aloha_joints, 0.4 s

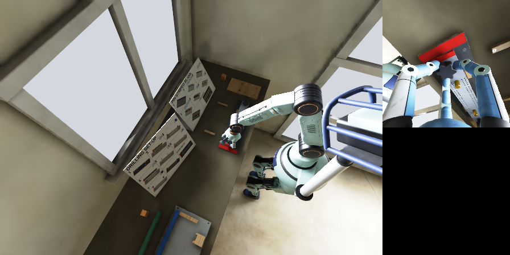R joints -12 13 122 -3 37 71, 367 82 69, -1 0 -100, 55 -84 0, 31, tips 0 -23 146, 21 12 146, -21 12 146. Torso joints 249. Base. Camera 343 646 1238, 23 -42 -88, -90 -43 -3
[-0.211, 0.224, 2.125, -0.056, 0.648, 1.243, 0.22, 0.000, -0.023, 0.146, 0.021, 0.012, 0.146, -0.021, 0.012, 0.146, 0.249, 0.000, 0.000, 0.000]

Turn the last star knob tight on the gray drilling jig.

[-0.210, 0.222, 2.124, -0.059, 0.648, 1.976, 0.12, 0.000, 0.003, 0.132, -0.010, -0.005, 0.126, 0.009, -0.006, 0.126, 0.249, 0.000, 0.000, 0.000]
